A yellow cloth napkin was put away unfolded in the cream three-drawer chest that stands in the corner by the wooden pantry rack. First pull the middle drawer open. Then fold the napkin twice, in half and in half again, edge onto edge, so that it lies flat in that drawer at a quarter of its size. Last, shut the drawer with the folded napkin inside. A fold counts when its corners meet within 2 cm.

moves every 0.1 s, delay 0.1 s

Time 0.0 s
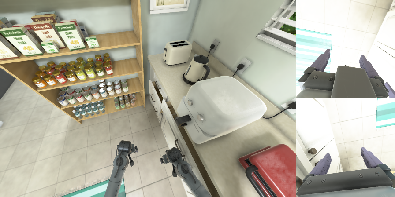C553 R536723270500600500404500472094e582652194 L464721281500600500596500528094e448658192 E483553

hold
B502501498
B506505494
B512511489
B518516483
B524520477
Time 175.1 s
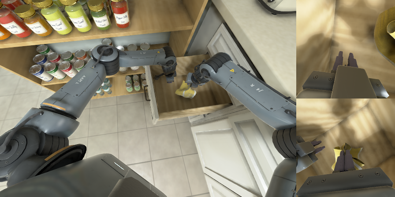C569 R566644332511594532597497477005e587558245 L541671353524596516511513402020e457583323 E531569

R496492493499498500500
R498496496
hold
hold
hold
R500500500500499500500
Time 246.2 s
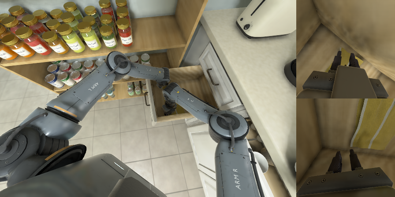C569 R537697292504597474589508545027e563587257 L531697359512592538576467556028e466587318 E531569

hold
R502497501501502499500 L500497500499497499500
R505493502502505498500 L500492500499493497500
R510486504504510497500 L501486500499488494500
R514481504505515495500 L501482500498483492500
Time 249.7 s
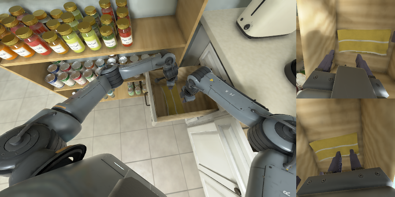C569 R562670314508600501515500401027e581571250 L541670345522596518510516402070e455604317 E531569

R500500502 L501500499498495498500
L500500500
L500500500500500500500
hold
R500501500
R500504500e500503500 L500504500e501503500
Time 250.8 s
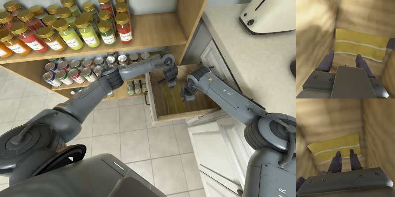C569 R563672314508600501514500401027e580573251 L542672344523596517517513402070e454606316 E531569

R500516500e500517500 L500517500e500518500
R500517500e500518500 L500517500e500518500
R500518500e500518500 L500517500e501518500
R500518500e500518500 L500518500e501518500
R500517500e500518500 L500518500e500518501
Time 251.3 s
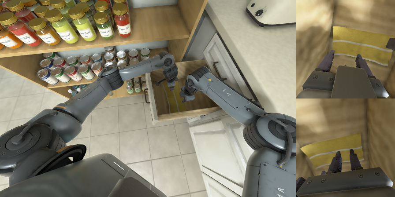C569 R563672314508600501514500401027e580573251 L542672344523596517517513402070e454606316 E531569

R500517500e500518500 L500518500e500519501
R500515500e501517500 L500514500e501518501
R500508500e501510500 L500507500e501511501
hold
hold
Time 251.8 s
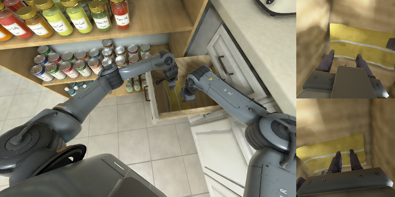C569 R563669314508600501514500401027e580570251 L542669344523596517517513402070e455604317 E531569

hold
hold
R500501500500500500540 L500501499500500500508
R500502504500500500540 L500503497
R501504508500500500540 L500504494498500500500e500498501
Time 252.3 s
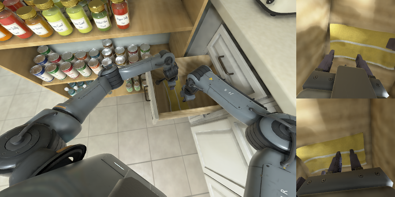C569 R563670314508600501514500401027e579571251 L542670344523596517517513402070e454605316 E531569

R502508513500500501540 L499507488497501501500e500495502
R503511519500501501540 L499510484496502501500e500496502
R503513522500501501534 L500512481495502501500e500497501
R502513523500500501500 L499512480495502501500e501497501
R503513522500500501500 L499511481495502501500e501497501
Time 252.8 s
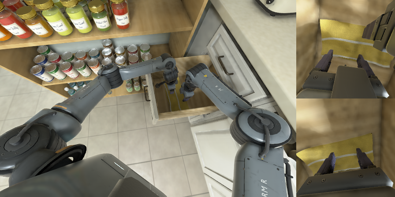C569 R564675324506600501513500401076e567578257 L542675336522597510515507401078e455603317 E531569

R503512520 L499510483495502501500e501500500
R503509515500501500500 L500508487496502500500
R501504511500500500500 L500506491497501500500
R500500507 L500503495
hold
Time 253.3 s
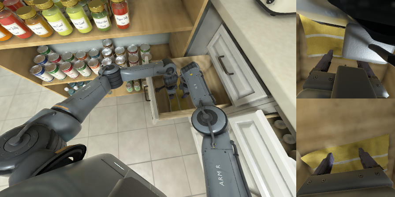C569 R565679332505600500513499401078e547588261 L541679328521598502512500401078e455603317 E531569

hold
hold
hold
Le500492503
Le501483507
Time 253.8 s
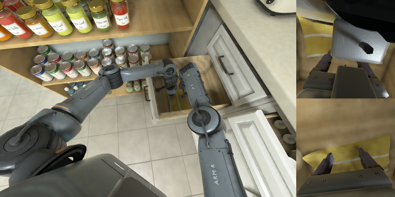C569 R565679332505600500513499401078e547588261 L542679328521598502512500401078e455602317 E531569

Le501480508
Le502481507
Le503480506
Le503481505
hold
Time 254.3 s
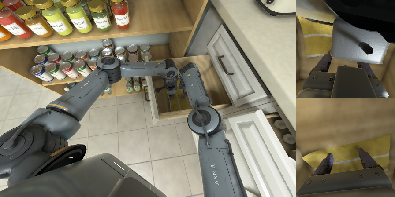C569 R565679332505600500513499401078e547588261 L542679328521598503512500401078e456591321 E531569

hold
hold
R500502500 L500502500
R500505500501500500500e504499500 L500505500
R500508500e505500499 L500508500
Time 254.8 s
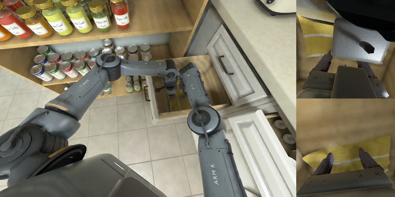C569 R565681332505600501513500401078e548588261 L542680328521598502512500401078e457591321 E531569

R501510500e502503499 L500510500
R499512500500500499500e498506499 L499512500
R499511501e497505499 L499511500
R499508501 L500509500
R500505500501500500494 L501506500500501500494
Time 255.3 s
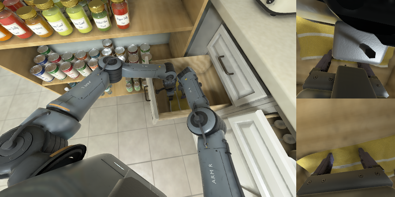C569 R565686333506600501513500401078e547590260 L542685328521598502512500401078e458594320 E531569

hold
R499504499500500500490 L499505499500500500490
R499504499500500500490 L498506499500500500490
R499505499501500500490 L498506499500500500491
R499504499501500500490
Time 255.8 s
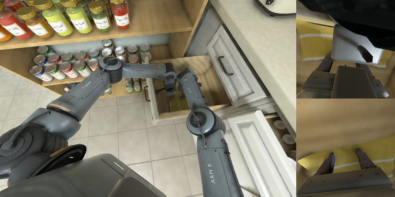C569 R565686333506600501513500401069e547590260 L542685329521598502511500401068e458594320 E531569

R499504499500500500490 L498505498500500500490
R499504499500500500490 L498506499
hold
R499504498500500499490 L498506498500500500490
R499504498500500499490 L498505498500500500490
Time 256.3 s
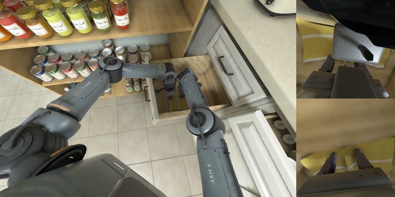C569 R565686333507600501513500401058e546591260 L542685329522598503511500401049e457594320 E531569

R499504498501500500490 L498506498500500501490
R499505498501500500490
hold
R498505498 L497506498
hold
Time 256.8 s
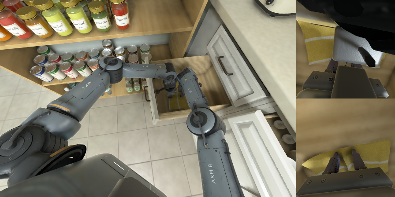C569 R565686333507600501513501401040e547590260 L542685329521598502511500401039e458594319 E531569

hold
R498505498500500500493 L497506498500500500494
hold
R498505499 L498506498500500500494
hold
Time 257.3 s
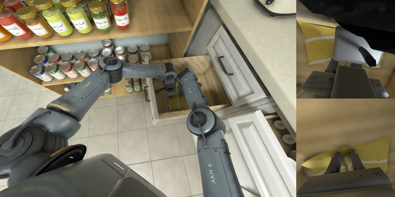C569 R565686333507600501513500401033e547590260 L542685329522598503511500401035e457594320 E531569

hold
L497506498500500501497
hold
hold
R498505498500500500492 L497506498500500500495
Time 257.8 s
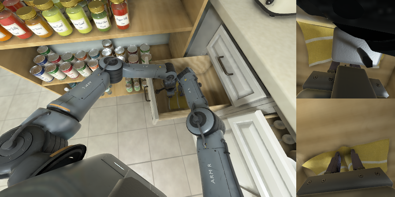C569 R565686333507600501513500401033e547590260 L542685329521598503511500401027e458594319 E531569

Re503499500
R498504498500500500490 L497505498500500500492
hold
R498503498 L498504498499500501493
R499503498500500500490
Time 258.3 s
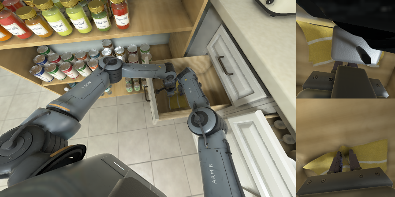C569 R565685333507600501513500401023e548589260 L542685329521598502511500401014e458594320 E531569

R500502498500500500490 L498503497500500500493
R500502498500500500493 L498502497500500500493
R500501499501500500493 L498501498500500500495
hold
R500501498
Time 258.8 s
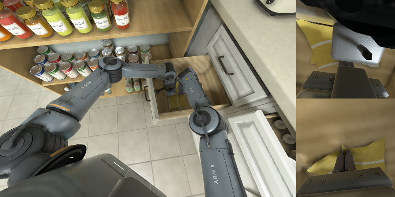C569 R565685333506600502513501401007e549588260 L542685329522598503511500401002e457594320 E531569

hold
R499502499
hold
hold
R499500498 L500499499
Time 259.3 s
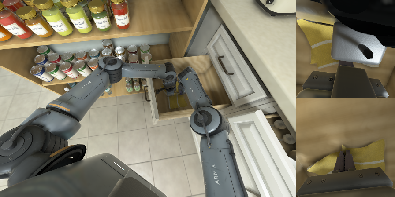C569 R565685333506600502513501401006e549588260 L542685329522598503511500401002e457594320 E531569

R499497499 L499496499
R500493499 L500492500
R500488500499500500495 L500488501
R502484501 L501485501
R501483500 L500484501
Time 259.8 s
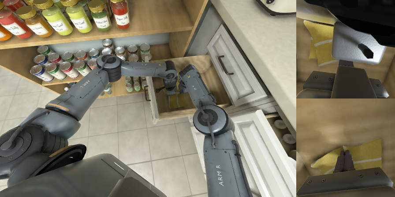C569 R565679333506600501513500401004e551584261 L542679329522598503511500401002e457591321 E531569

R501483499 L500484500
R500483500 L501484500e500488503
R500482500500500499500 L500483500
R500481500 L500481500
R500481500 L500480500
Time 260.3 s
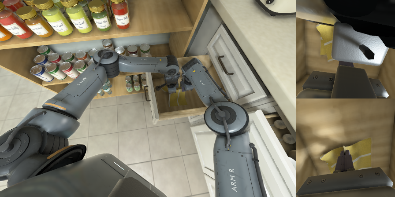C569 R565670333507600501513500401002e556575261 L542670329521598503511500401002e456586323 E531569

R501480500501500499500 L500480500
R500480500 L500480501501500501500
R500479500 L500480501
R499479500501500499500 L500479500
R498480500 L498480500501500499500e497485503
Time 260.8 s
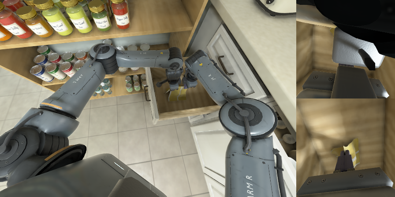C569 R565659333509600503513502401002e561565260 L542659329521598504511501401002e455580324 E531569

R499480500501500499500 L498480501e495479504
R497480501501500498500 L498480501501500499500e494482503
R497481500 L498481500e496483502
R498482500501500498500 L498482500501500499500e496480503
R499488500 L498488500e496488502
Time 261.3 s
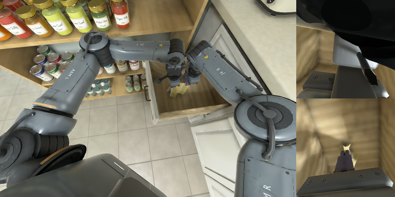C569 R564647333512599505513503401002e562557258 L540647329523597506511503401002e453569325 E531569

R499492501 L499492500e497494502
R499498500 L499497500e499499501
R500499500500500499500 Le499498501
hold
hold
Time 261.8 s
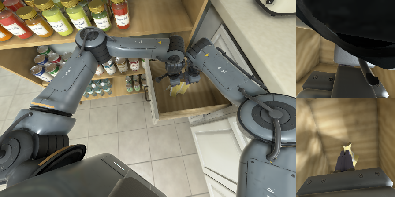C569 R564646333513599505513503401002e562556258 L540646329523597506511503401002e452568325 E531569

hold
hold
hold
hold
hold
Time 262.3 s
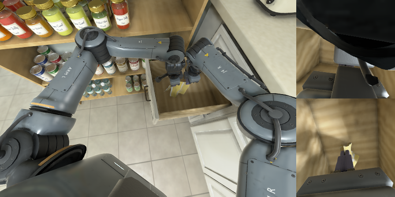C569 R564646333513599505513503401002e562556258 L540646329523597506511504401002e452568325 E531569

hold
hold
hold
hold
hold
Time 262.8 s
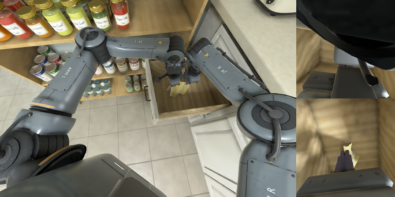C569 R564646333513599505513503401002e562556258 L540646329523597506511503401002e452568325 E531569

hold
hold
R499500505502500501500 L500500506502500500500
R499499512505500501500 L499500513505500500500
R498499523509500501500 L498500522509500501500
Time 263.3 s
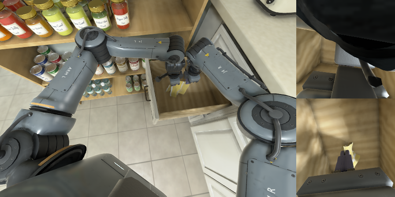C569 R563646337512599510513509401002e562557258 L540646333523597511511509401002e452568325 E531569

R497500531512500502500 L497501531512499502500
R496502535513500503500 L497502535513499502500
R497503535514500503500 L497503535513500503500
R498503533513499503500 L497503533513500503500
R499504530512499503500 L498504529512500503500
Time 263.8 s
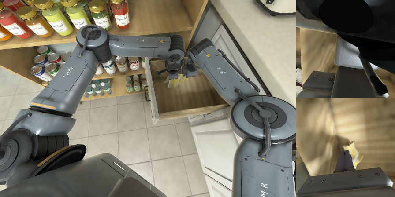C569 R562647353508595531512530405002e561562259 L538647350519593532511530405002e454566325 E531569

R499504522509500503500 L499503521509500502500
R499503514506500502500 L500502514506499501500
R499501507 L500501507
hold
hold
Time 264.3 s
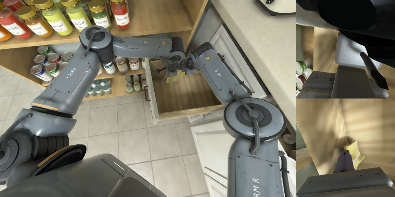C569 R562648360505592540512539409002e561566260 L538648357516590540511539409002e456567324 E531569

hold
hold
hold
hold
hold
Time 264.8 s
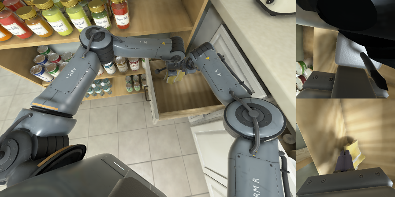C569 R562648360505592540512539409002e561566260 L538648357516590540511539409002e456567324 E531569

hold
hold
hold
hold
hold
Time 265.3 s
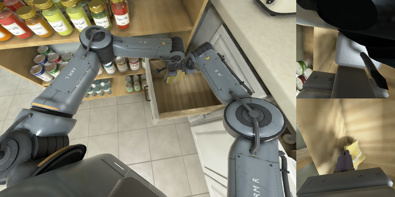C569 R562648360505592540512539409002e561566260 L538648357516590540511539409002e456567324 E531569

hold
hold
hold
hold
hold
hold
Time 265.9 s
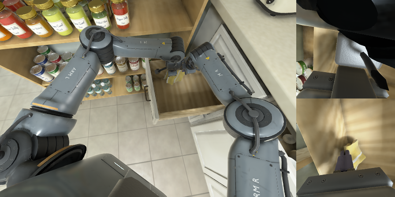C569 R562648360505592540512539409002e561566260 L538648357516590540511539409002e456567324 E531569

R501502499 L500503498
R501506497 L501507496
R502511492499500500500 L503511492499500500500e505503499
R503514488498500500500 L504514489498500500500e505505498
R504515485497500500500 L504515485497501500500e504507499
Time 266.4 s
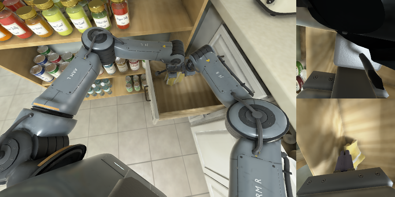C569 R563652357505592538512538408002e564567259 L539652354516591539511538408002e458568324 E531569

R504515483496500500500 L503515482496500500500
R504514480495500500500 L503514480495500499500
R503513479495500499500 L503513479495500499500
R503513479495500499500 L503512479495500499500
R503513479495499500500 L503512479495500499500
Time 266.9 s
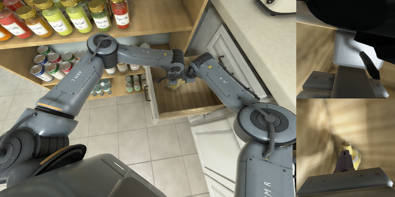C569 R564661345506595529512529405002e570567256 L541660341518594530511528405002e459573323 E531569

R503512480495499501500 L503512480495500500500
R503511482496500501500 L503510482496500500500
R502508487497500500500 L502507488497500499500
R500504492498500500500 L501505492
R500502497 L500502497499500500500
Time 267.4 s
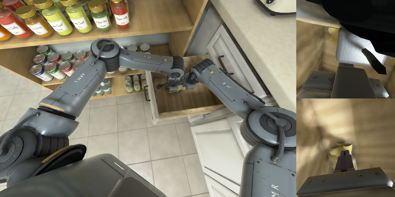C569 R565665338505597524513523404002e574568254 L542665334518595525511523403002e460577323 E531569

hold
L500500500
hold
hold
hold
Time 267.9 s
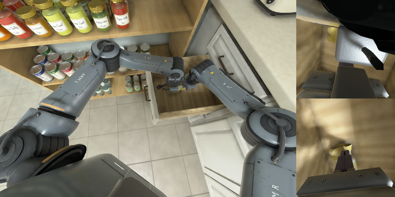C569 R566665338505597524512523403002e575568254 L542665334518595524511522403002e460577323 E531569

R500499500
hold
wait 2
R500497502500500499500 L501498502500501499500
R501492505501501497500 L502496504501501497500
R502486508501501495500e489488505 L503493508502501494500
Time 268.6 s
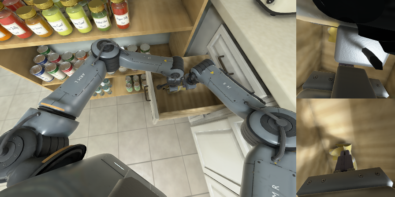C569 R566664338506597524512523403002e574567254 L542664335520595524511523403002e458576323 E531569

R502482510502502493500e486486506 L504490511502502492500
R503479513503502491500e483488507 L505489513502503490500
R504479513502503489500e481493507 L507489513502503489500
R506477513503503487500e478492508 L509490513503503487500
R508477513503504486500 L512492514503504485500
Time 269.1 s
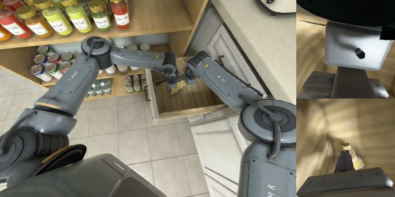C569 R568652345526593528513525404002e564561258 L546659342540588527511525404002e447577326 E531569

R508476512503504485500 L514492512503504484500e477507503
R508476511503504484500e474503508 L515491512503504484500e478506503
R508476509503504485500e478507506 L515490510503504485500
R507478505502504487500e480507505 L514490507502504487500
R506482503502503490500e485504504 L511492504502503490500
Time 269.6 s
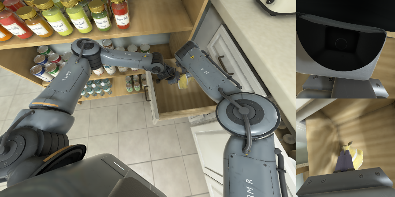C569 R572640350550582529512527404002e551562262 L553654347562573528511527404002e437581327 E531569

R504489502501502493500 L507495503501501493500
R502495501 L504497501
hold
hold
hold
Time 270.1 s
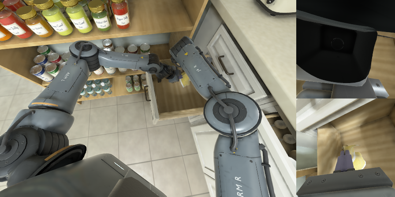C569 R574636351558577529512527404002e547563263 L556652348569567527511527404002e436582327 E531569

R500500500
hold
hold
hold
hold
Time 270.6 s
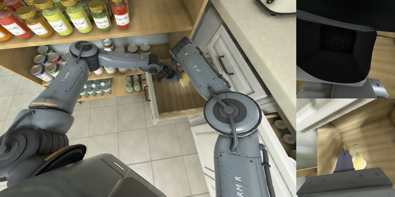C569 R574636351557577529512526404002e547563263 L556652348569567527511527404002e436582327 E531569

hold
hold
hold
hold
hold
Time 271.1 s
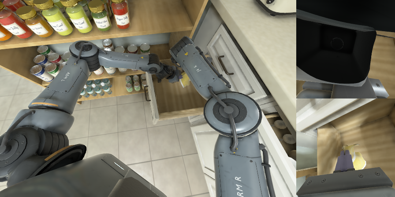C569 R574636351557577529512527404002e548563263 L556652348569567527511527404002e436582327 E531569

hold
hold
L500500500500500500518
hold
hold
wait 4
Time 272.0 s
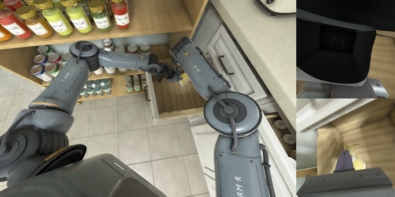C569 R574636351557577529512527404002e548563263 L556652348569567527511527404020e436582327 E531569

hold
hold
hold
hold
L499499500
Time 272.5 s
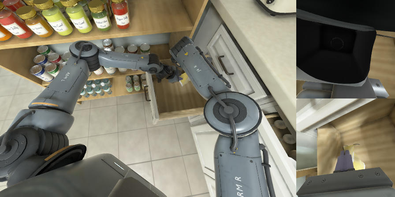C569 R574636351557577529512527404002e548563263 L556652348569567527511527404020e436582327 E531569

R501500500 L498498499
R502500501 L496496499
R502500501 L495495498
R502500501 L494494497
R502500501 L493494498
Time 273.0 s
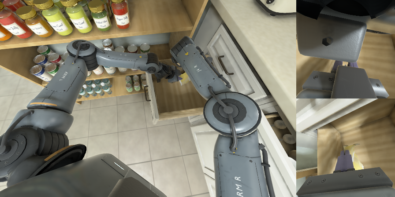C569 R574636351557577529512526404002e548563263 L554650347569567527512527404020e433581327 E531569

R502500501e502504500 L495495498
Re503505500 L498497499
L499498500
hold
hold
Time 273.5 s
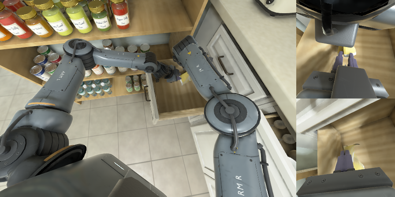C569 R575636352557577529512526404002e548565263 L552648347569567527511527404020e432580328 E531569

hold
hold
hold
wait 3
L500500500500501500540
hold
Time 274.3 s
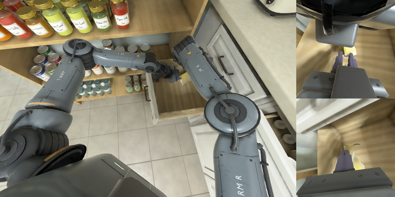C569 R575636352557577529512526404002e548565263 L552648347569567527511527404020e431580328 E531569

hold
hold
hold
hold
hold
